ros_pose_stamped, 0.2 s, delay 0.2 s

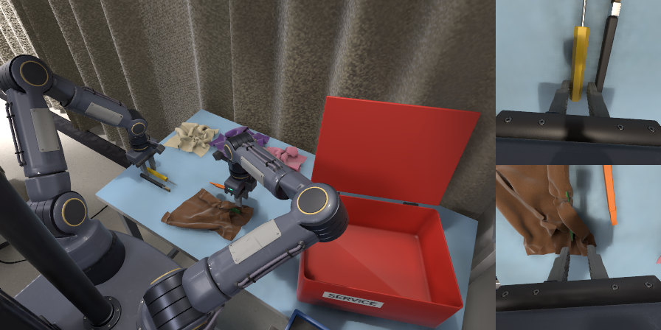R 444 -99 75, 0 0 -100, 100 1 0, 26. L 409 290 14, 0 0 -100, -100 -1 0, 26. Base. Camera -66 -451 868, 59 38 -72, 54 -84 0
right_pose: {position: {x: 0.4443, y: -0.0988, z: 0.0750}, orientation: {x: 0.704, y: 0.710, z: -0.001, w: 0.002}}
right_gripper: {position: 0.0260}
left_pose: {position: {x: 0.4091, y: 0.2904, z: 0.0143}, orientation: {x: 0.711, y: -0.703, z: 0.000, w: 0.001}}
left_gripper: {position: 0.0260}
base: {forward: 0.0000, left: 0.0000, turn_left: 0.000}

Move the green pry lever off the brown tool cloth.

right_pose: {position: {x: 0.4426, y: -0.0986, z: 0.0724}, orientation: {x: 0.704, y: 0.710, z: -0.001, w: 0.002}}
right_gripper: {position: 0.0231}
left_pose: {position: {x: 0.4100, y: 0.2889, z: 0.0271}, orientation: {x: 0.708, y: -0.706, z: 0.001, w: -0.002}}
left_gripper: {position: 0.0210}
base: {forward: 0.0001, left: 0.0000, turn_left: 0.000}
